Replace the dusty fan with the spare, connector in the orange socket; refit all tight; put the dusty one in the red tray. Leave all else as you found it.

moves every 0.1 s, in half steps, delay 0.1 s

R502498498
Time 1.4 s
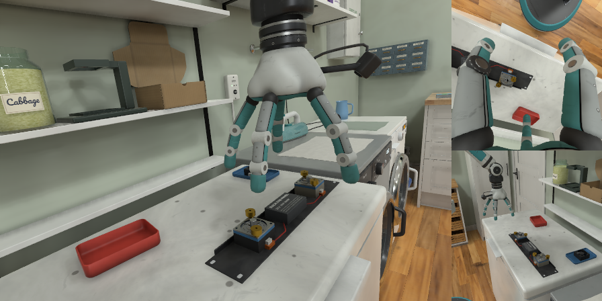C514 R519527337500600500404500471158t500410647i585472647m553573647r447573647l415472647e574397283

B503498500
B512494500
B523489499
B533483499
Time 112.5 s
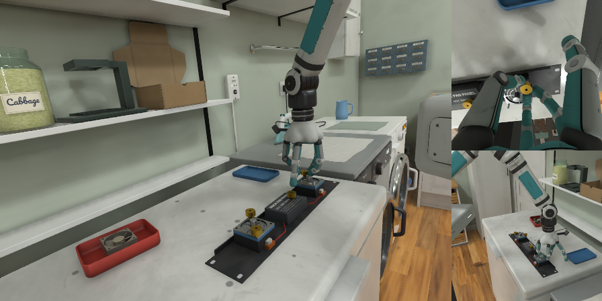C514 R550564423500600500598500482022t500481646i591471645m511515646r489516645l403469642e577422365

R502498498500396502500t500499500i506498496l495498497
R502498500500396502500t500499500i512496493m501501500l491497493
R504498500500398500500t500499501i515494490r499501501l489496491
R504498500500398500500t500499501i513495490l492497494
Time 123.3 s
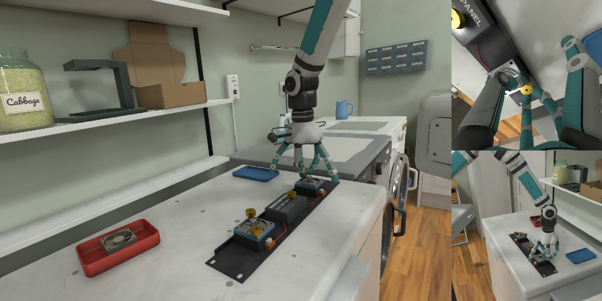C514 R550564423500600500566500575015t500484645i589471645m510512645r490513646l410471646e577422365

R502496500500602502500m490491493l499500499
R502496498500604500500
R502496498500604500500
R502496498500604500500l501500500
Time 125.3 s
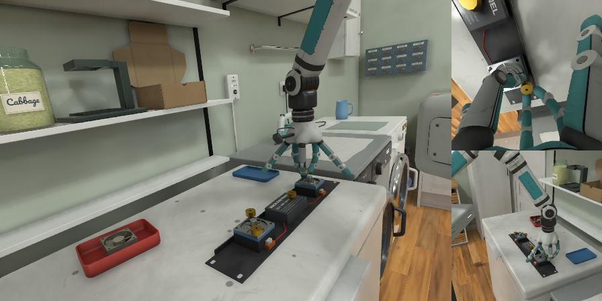C514 R550564423500600500529500596027t500479646i611464631m512517646r487517647l390464632e577422365

R502498500500396500500t500499500
R502500498500396500500
R502498498500398500500
R502498498500398500500i501499499
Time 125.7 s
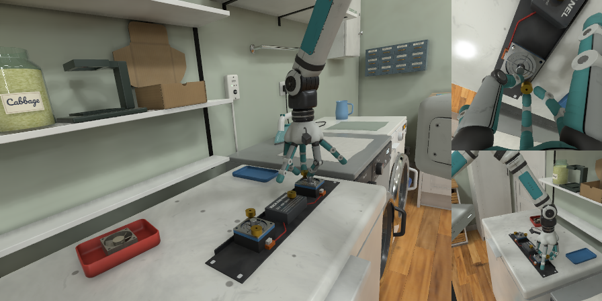C514 R550564423500600500452500588027t500478646i612464630m512517646r487518647l388463629e577422365

R502498500500396500500
R502498500500396500500
R504498498500396500500
R504498498500396500500
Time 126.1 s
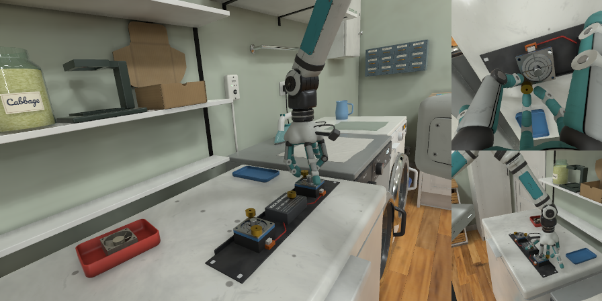C514 R550564423500600500404500527028t500478646i613463629m512517646r487518647l388463629e577422365

R502498500500398500500
R502498500500398500500
R502498498500396500500
R502496498500396502500
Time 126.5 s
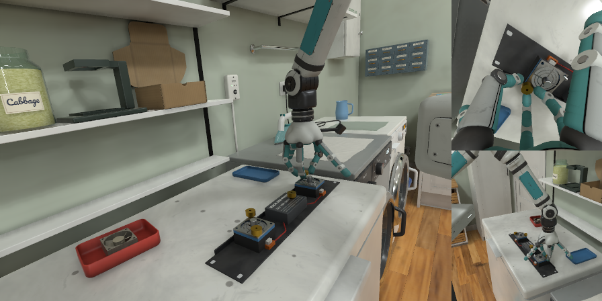C514 R550564423500600500413500450028t500478646i613463629m512517646r487518647l388463629e577422365

R502496498500398502500t500504500m498498500r502497500
R504500498502398500500m499497501r503496500
R504500498502424500500t500504500m500497501r503496500
R502498498500466500500t500505500m502501501r503496500
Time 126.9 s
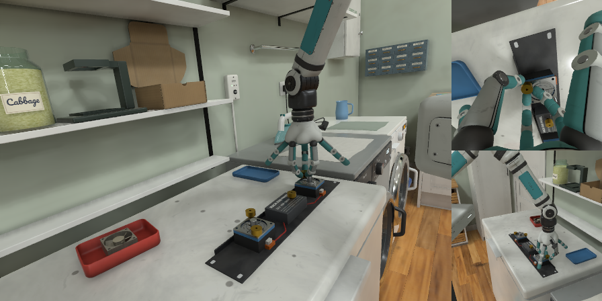C514 R550564423500600500472500404021t500481646i613463629m510515646r489515647l388463629e577422365

R502498500t500505498i499501501m498497498r502497498l501500501
Rt500510494i496501503m495492495r505493495l505502504
Rt500512492i493502506m493489494r507490493l506502505
R502498498500528500500i494502505m494490494l506502505
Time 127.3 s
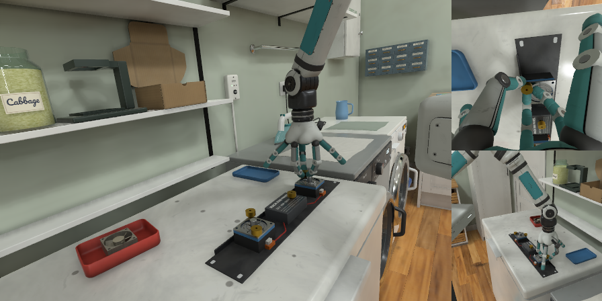C514 R550564423500600500480500402017t500484646i610464631m510514646r490513646l390464632e577422365

R502496498500572500500t500509495i494502505m495492496r505492495l506502505
R504496500500596500500t500510495i494502505r505492495l506502505
R504498500500602500500t500512494i494502504m493492495r506491495l506502504
R502498498502604500500t500511494i494502504m493493495l506502504
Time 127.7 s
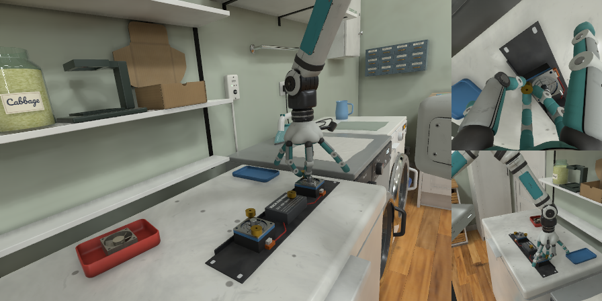C514 R550564423500600499432500427016t500484646i603466637m510514646r491513646l397467637e577422365

R502496498502604500500t500512493i494502504m493491494r507490494l506502504
R502498498500604500500t500514492i493502504m492489493r507489493l507502504
R502498500500604502500i493502504l507502504
R504498500500604502500l506502503
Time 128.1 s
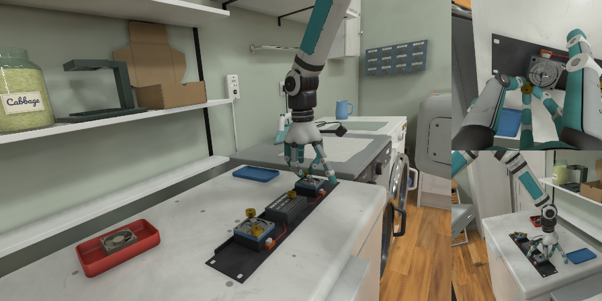C514 R550564423500600500400500498016t500484646i595469642m509514646r491512646l405469642e577422365

R504496498500604500500i496502502l505502502
R502498498500602500500
R502498500500602500500
R502496500500604500500i498501501
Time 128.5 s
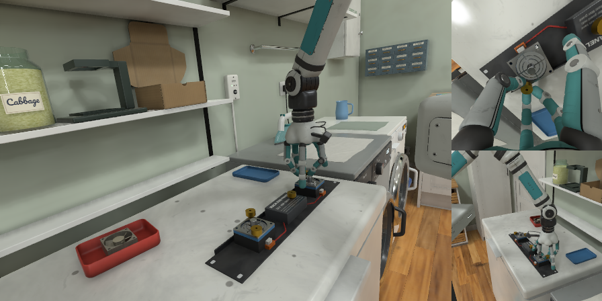C514 R550564423500600500428500570016t500484646i591471644m509514646r491512646l411471645e577422365

R502498498500604500500
R502498498500604502500
R502498500500604502500
R502498500500604500500
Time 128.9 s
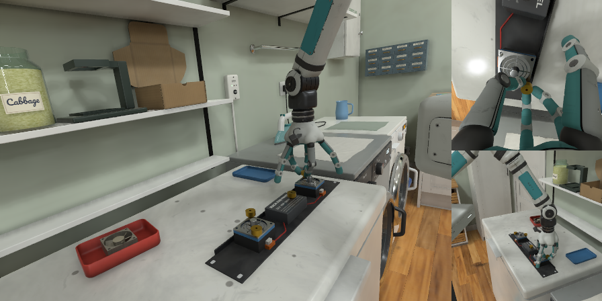C514 R550564423500600500500500600016t500484646i590471645m509514646r491512646l411471645e577422365

R502496500500602500500
R502496500500602500500
R502498500500604500500
R502498498500604502500
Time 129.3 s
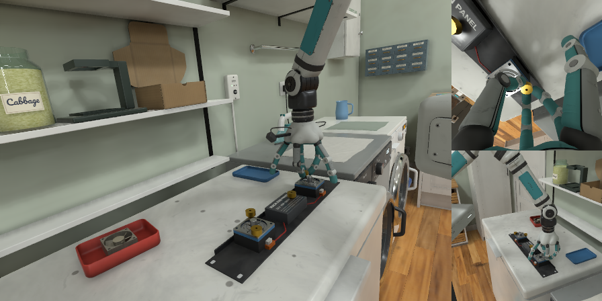C514 R550564423500600500572500570016t500484646i589471645m509514646r490512646l411471645e577422365

R502496498500604502500
R502498500500604500500
R502498500500602500500
R502496500500602500500
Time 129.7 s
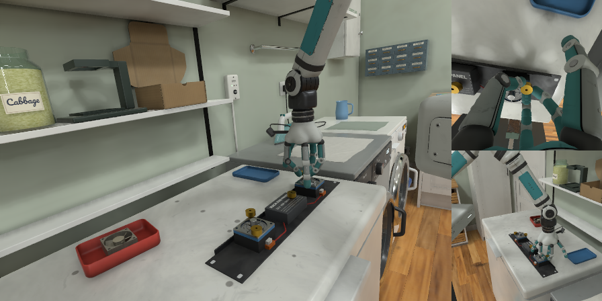C514 R550565423500600500600500498016t500484646i589471645m509514646r490512646l411471645e577422365

R502498500500604500500t500508496m496494496r505494496
R502498500500604500500t500501500m500499500r500499500
R502496498500570500500t500499500m500501500r499500500
R502498498500490500500r499500500
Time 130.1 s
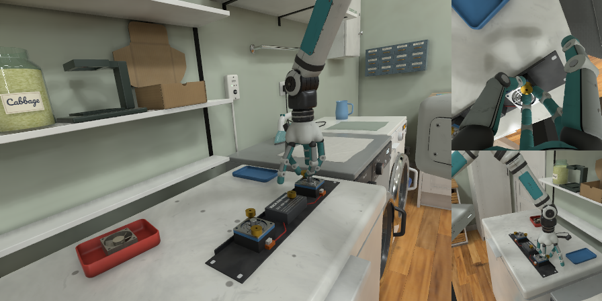C514 R550564423500600500571500429018t500483646i589471645m510515646r491514647l411471645e577422365

R502500498500424500500t500499499m500500499r499500499
R502500498500398500500m501500499r499501499
R504498500500396502500t500497500i502499499m502502500r498503500l498499499
R504498500500396502500m502502500r498503500
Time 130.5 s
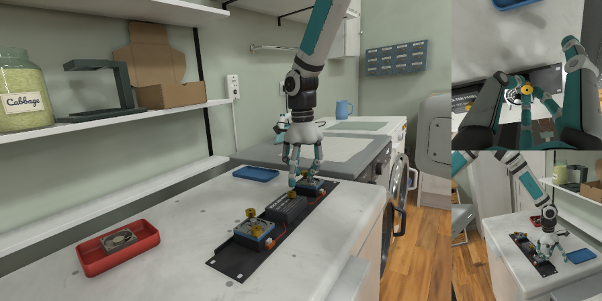C514 R550564423500600500599500486022t500481646i590471645m510516646r488515646l411471645e577422365

R504498500502396500500
R502498498502396500500i511496494r500502500l490497494
R502498498500398500500t500499500i513496492m501501500l484495491
R502498498500398500500i513496492l486496491
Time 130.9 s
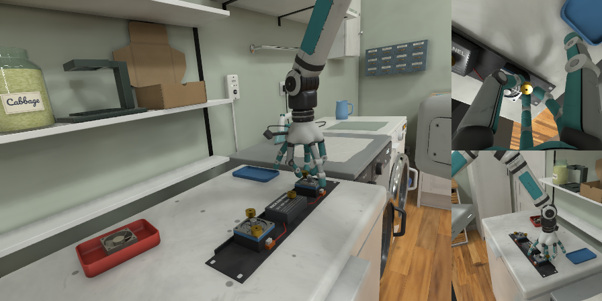C514 R550564423500600500585500553026t500480646i596469642m512517646r487517646l405469642e577422365

R502498500500396500500t500499501i511497492m501500501l489496492
R502498500500396500500i509497492l492497493
R502498498500396500500
R502498498500398500500i504498496
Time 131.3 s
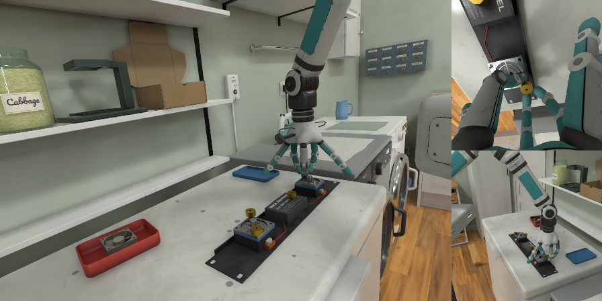C514 R550564423500600500521500598027t500478647i609465633m513518647r487517646l390464632e577422365

R504498498500398500500t500499500i502499498
R504500498500396500500t500498500l499500499
R502498500500396500500t500498500i504499496
R502498500500398500500i504499496
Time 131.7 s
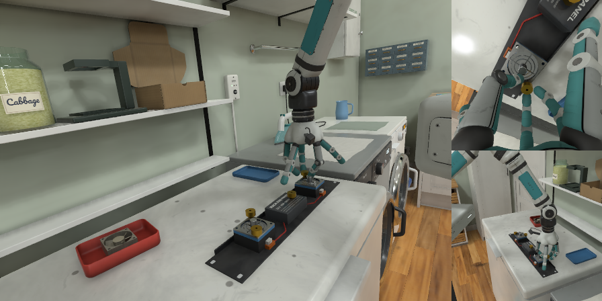C514 R550564423500600500445500583027t500478646i608465633m513518647r487517646l388464630e577422365

R502498498500398500500
R502498498500396500500
R502498500500396500500t500501500
R502498500500396500500
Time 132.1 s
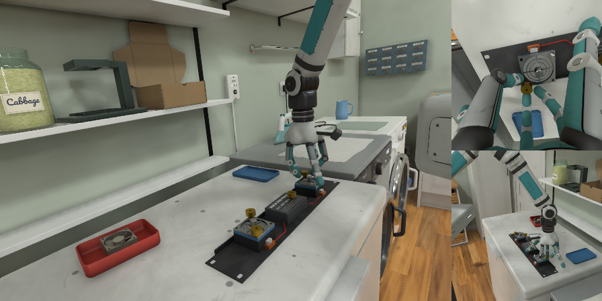C514 R550564423500600500402500519028t500477646i609465633m513518647r487517646l388464629e577422365

R502498498500396500500
R502498498500398500500
R502498500500398502500
R504498500500396502500
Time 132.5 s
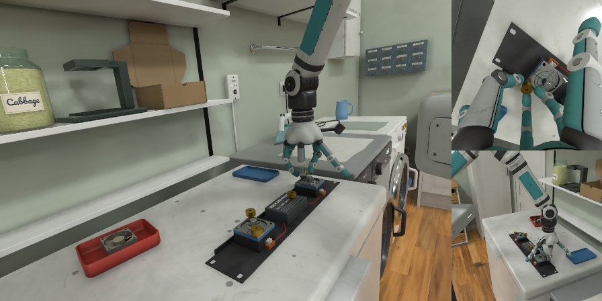C514 R550564423500600500418500443027t500478646i609465633m513518647r487517646l388464629e577422365

R504498498502396500500m501500500
R504498496502396500500t500501500m502498500r501499500
R506500495500396500500t500505500m504499501r502497500
R504500498500402500500
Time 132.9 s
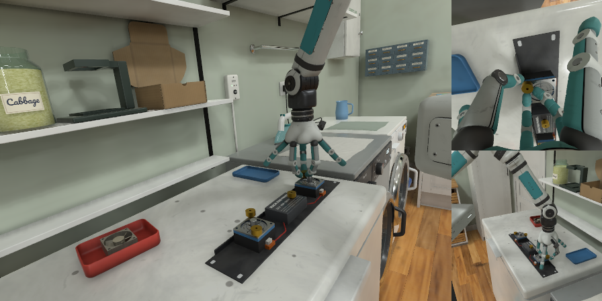C514 R550564423500600500483500401025t500479646i609465633m511516646r488517646l388464629e577422365

R502498500500438500500t500505500r503496500
R502498500500478500500t500501500m500499500r500499500
Rt500505497i503499497m497495498r503496498l502500502
Rt500510494i499500501m494492495r505493495l505501504
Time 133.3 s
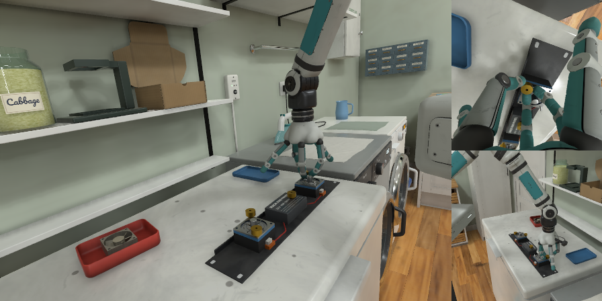C514 R550564423500600500521500402020t500483647i609465633m512516646r489514647l388464629e577422365

R502498498500506500500t500506496i496501504m496495497r503496497l506502505
R502498498500540500500t500507496i494502505r504495496l506502505
R502498498500580500500t500508495i494502504m496495497r505494496l506502505
R504496498500600500500t500510495i495502504m494494496r505493496l506502505
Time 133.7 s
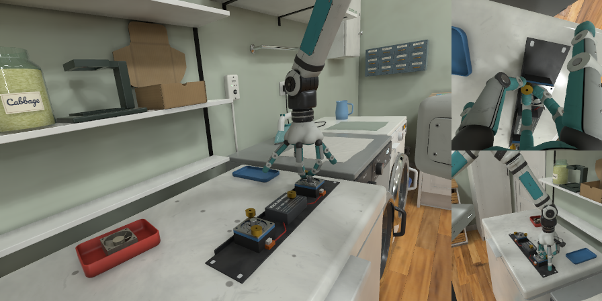C514 R550565423500600500500500400017t500484645i604466637m511513645r490514645l394465634e577422365

R504496498500604500500t500511494i496501503m493493495r505492495l506502504
R502498498500604500500t500513492i495502503m492492494r507490493l506502504
R502498498500602500500i499500501l506502504
R502498500500602500500i499500500l507502504
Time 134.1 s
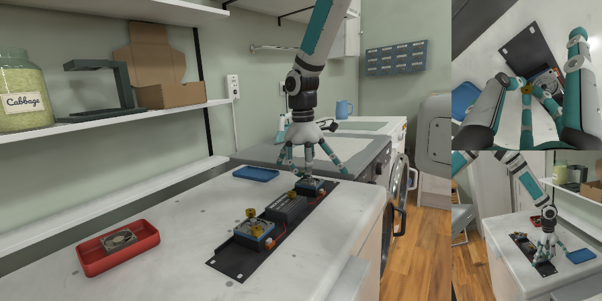C514 R550565423500600499428500430016t500485645i598468641m510512645r490513645l401468640e577422365

R502496500500604500500i498501501l507502504
R502496500500604500500i498501501
R502496500502604500500i496501502r507490494l505502502
R502496500500604500500
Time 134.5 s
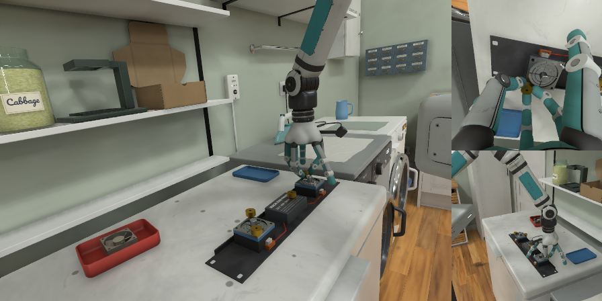C514 R550565423500600500400500502016t500485645i597469642m510513645r491513645l408470644e577422365

R502496500500604500500t500512493i496501502
R502496500500602500500i496501502
R502496500500602500500
R502498500500604500500i497501501m492492494
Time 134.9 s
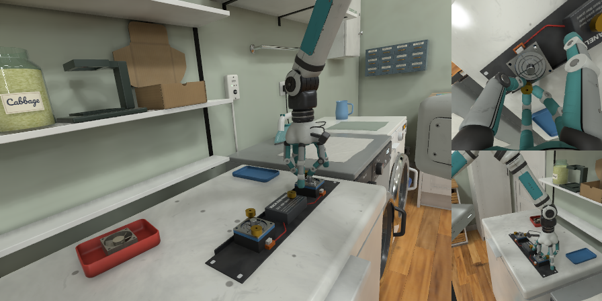C514 R550565423500600500431500573016t500485645i592470644m510513645r491513645l411471645e577422365

R502498500500604500500
R502496500500604500500
R502496500500604500500
R502496500500602502500
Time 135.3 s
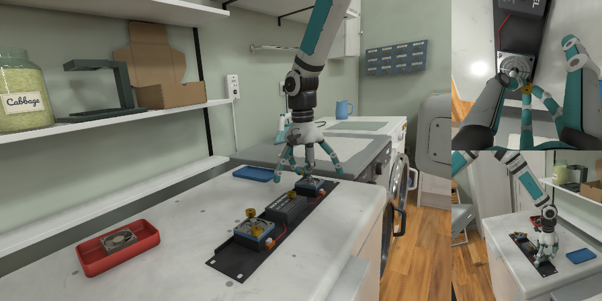C514 R550565423500600500504500600015t500485645i590471645m510513645r491513645l411471645e577423365

R502498500502602502500
R504498500500604500500
R502496500500604500500
R502496500500604500500
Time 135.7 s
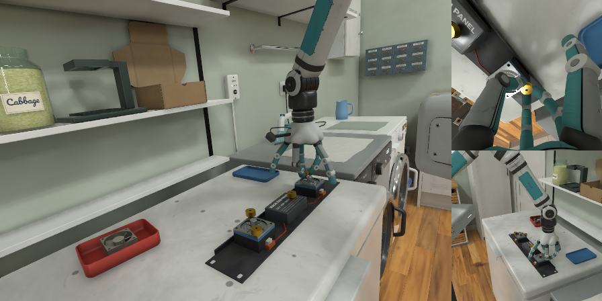C514 R550565423500600500574500567015t500485645i590471645m510512645r490513645l411471645e577422365

R504496498500604500500
R504498498500604500500
R502498500500602500500
R502496500500602500500t500512493i499500501m492493494
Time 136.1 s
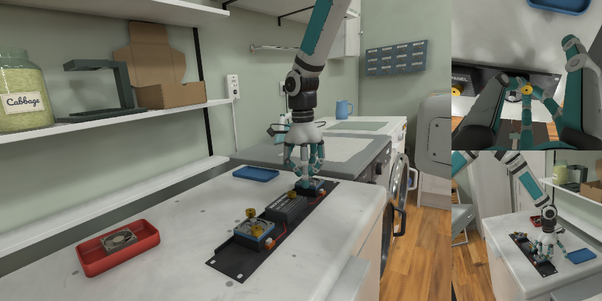C514 R550565423500600500600500493015t500485645i590471645m510513645r490513645l411471645e577422365

R504496498500604500500t500506497m496497497r503495497
R504498498500604500500t500499500i500500499m500499500r500499500
R502498498500580500500i500500499m500501500r500501500
R502498498500538500500m500501500r498500500
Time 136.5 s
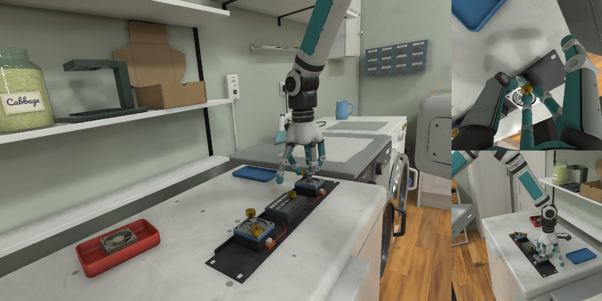C514 R550564423500600500567500426018t500483646i589471645m512512645r492514646l411471645e577422365

Rt500500499i501500500r497500500
Rt500499499i502500500m500502500r496501500l498499499
Rt500498499m501502500r495501500
R502492498r494501501
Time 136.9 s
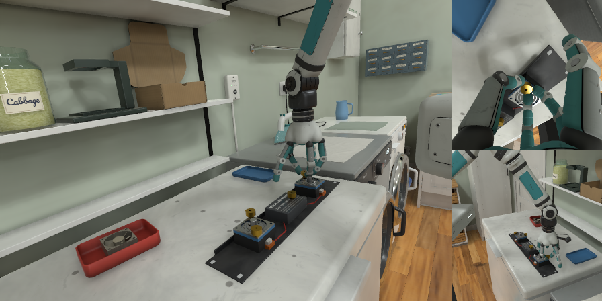C514 R550564423500600499560500420020t500481645i591470644m511514645r492515645l410471645e577422365

R502482498m500501500r493501501
R502468496502498500500m499500500
R499458494500496500500t500499501i510496494m500501501r500502501l490497495
R497462488500472500500i513496492l484495491
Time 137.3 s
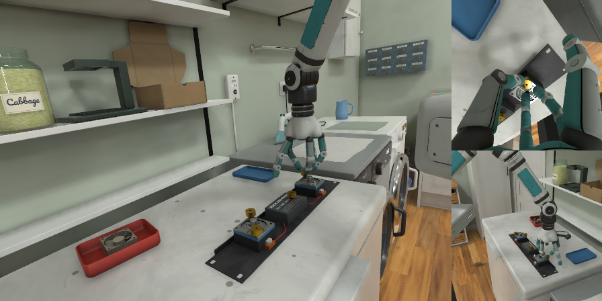C514 R550560423500600500561500421024t500480645i591470644m512516645r486516646l409470644e578420363

R492480483500434500500t500498501i513496492m501502501l487496492
R488492479500410500500i512496491l489497492
R488496477500404500500i509497492l493498494
R489498475500402500500i506498494l493498494
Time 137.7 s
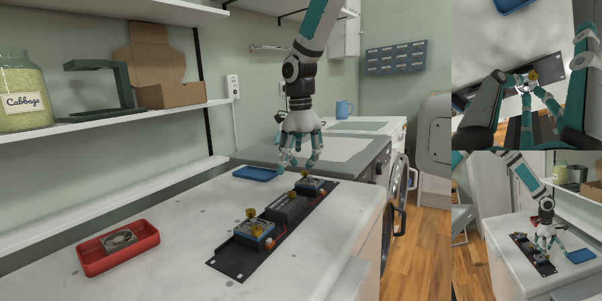C514 R547556418500600500595500470027t500478646i609465633m512517646r487517647l391465633e577416358

R489498475500402500500i504499496
R490498477500402500500l497499497
R490498477498402502500
R488498477498402502500
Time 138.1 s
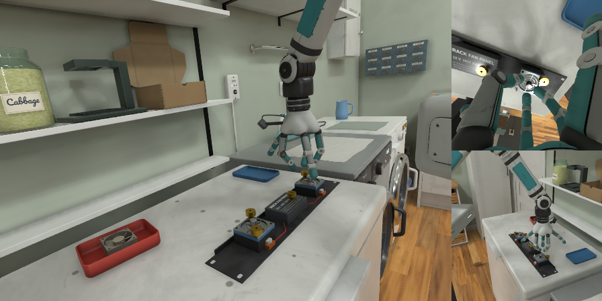C514 R545556414500600500593500536027t500478646i612464629m513517646r487517647l388464630e576415356

R488498477500402500500l498499498
R489498475500402500500l497499497
R489498475500402500500
R488498477500402500500l499500499
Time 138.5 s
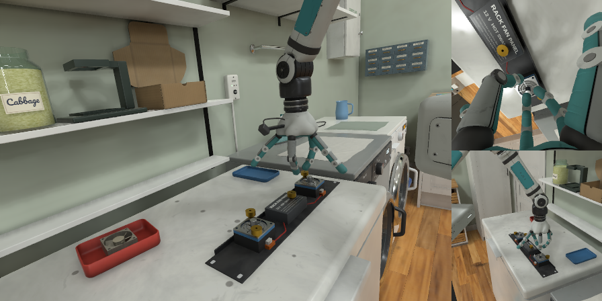C514 R542556409500600500543500590027t500478646i612464629m513517646r487517647l388464630e575414354

R488498477500402500500l499499499
R488498477500402502500
R487498475500402502500l498499498
R489498475500402500500l499500499
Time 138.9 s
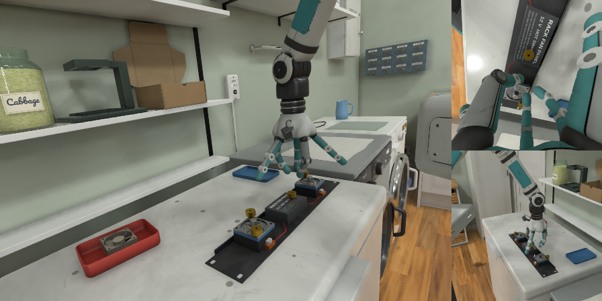C514 R538556404500600500470500595027t500478646i612464629m513517646r487517647l388463630e573413352

R489498475500402500500
R488498477500402500500
R490498477500402500500
R489500475500400500500
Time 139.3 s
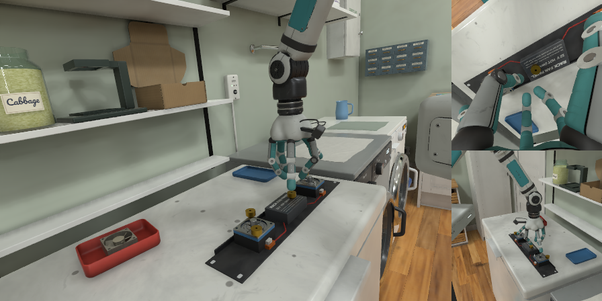C514 R535556399500600500412500548027t500478646i612464629m513517646r487517647l387463629e572412349

R487500475500400500500
R490502481500420500500
R495510486500454500500
R499512492500480500500
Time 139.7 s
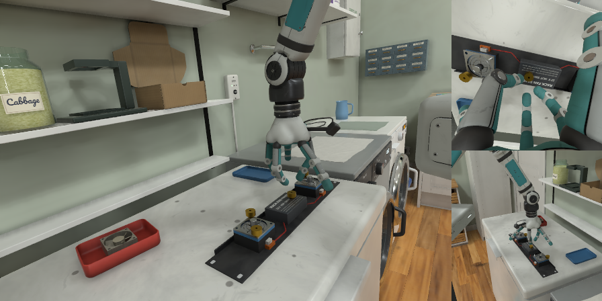C514 R532557394500600500401500485027t500478646i612464629m513517646r487517647l387463629e570411347

hold
hold
hold
R504506498
R504514496
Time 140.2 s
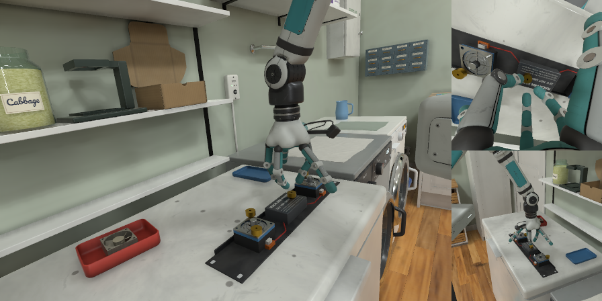C514 R532558394500600500402500480027t500478646i612464629m513517646r487517647l387463629e569412348

R504522496
R504526496t500501500m499499500r501499500
R504524498t500504500m497496500r503496500
R502518498
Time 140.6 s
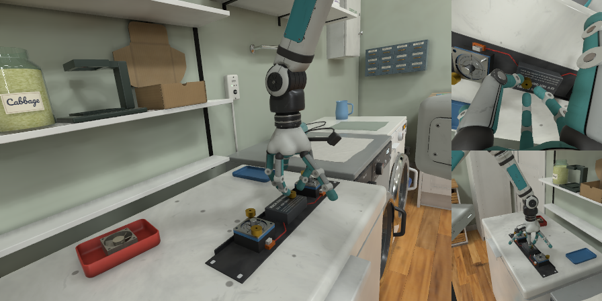C514 R533563393500600500402500480027t500478646i612464629m512517647r487517647l387463629e567415350

Rt500504500m497496500r503496500
Rm499499500r501499500
R504498500t500505497i499500501m497496497r503496497l502501502
Rt500511494i497501503m494492494r506491494l505502505
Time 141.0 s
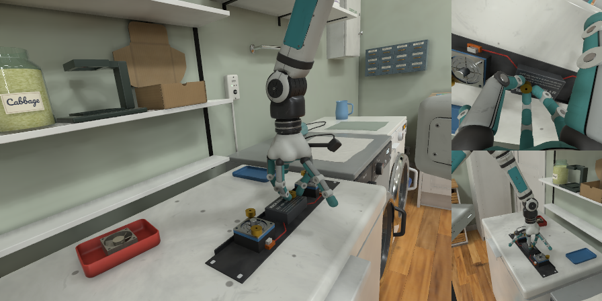C514 R532565393500600500402500480019t500482647i612464629m510514647r490514647l387463629e566416351

Rt500515491i495502505m492488492r509488492l506502505
Rt500514492i494502505m493490493r508489493l506502505
R502492498i494502505l506502505
R502480498i494502505m493490494l506502505
